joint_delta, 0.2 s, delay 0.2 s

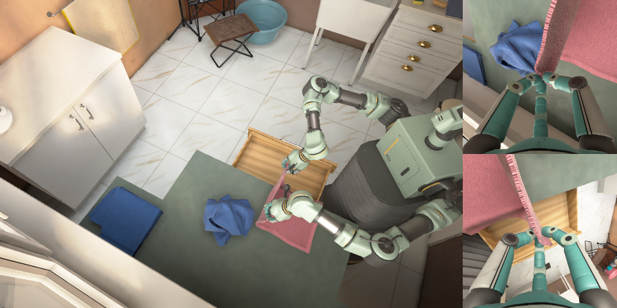R joints 106 25 -100 105 -131 111 -53, 530 -125 1013, 27 -19 -94, 6 -98 21, 1, tips 0 -7 148, 8 6 148, -7 3 148. L joints 98 21 -94 72 -113 80 -145, 672 65 1013, 34 -23 -91, -94 -13 -32, 1, tips 0 15 146, 3 -2 148, -7 -1 147. Torso joints 350. Base. Camera 906 403 2183, -10 -48 -87, -98 21 0

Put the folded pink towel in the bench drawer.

R501500505499498507495547t500531477i461476462m539479462 L502499503498499505496542t500471482i464522463m537518465 T495 B500500500
